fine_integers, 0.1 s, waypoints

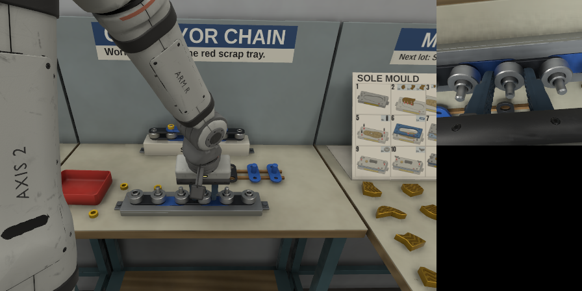R 421 -157 39, 31 0 -95, -2 100 0, 35. Camera -73 -183 457, 87 -1 -50, 0 -100 2
42146,-15744,3925,-313,28272,15,3456

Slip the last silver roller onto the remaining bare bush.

42151,-15741,3963,-239,28230,67,4433
